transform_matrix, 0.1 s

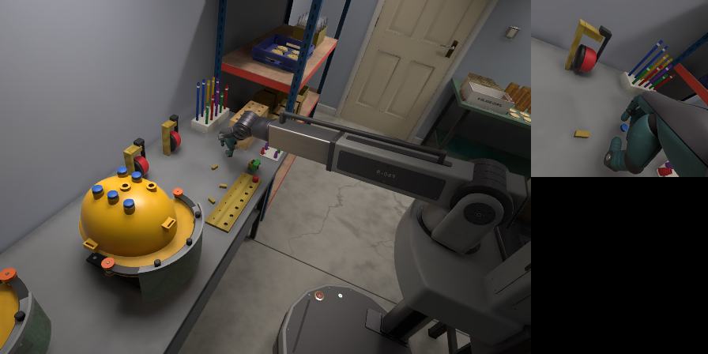R 786 -191 78, 3 -2 -100, 76 -65 4, 15, tips 17 24 104, 17 72 106, 6 36 87, -8 32 78, -18 32 70. Base. Camera 395 671 782, 18 -74 -65, -91 -38 18
matrix: 0.647 0.762 0.031 0.786 0.763 -0.646 -0.023 -0.191 0.003 0.038 -0.999 0.078; gripper: 0.015; thumb: 0.017 0.024 0.104; index: 0.017 0.072 0.106; middle: 0.006 0.036 0.087; ring: -0.008 0.032 0.078; little: -0.018 0.032 0.070
base: 0.000 0.000 0.000

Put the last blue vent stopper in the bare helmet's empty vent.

matrix: 0.741 0.671 0.035 0.791 0.672 -0.740 -0.037 -0.234 0.001 0.051 -0.999 0.050; middle: 0.006 0.037 0.086
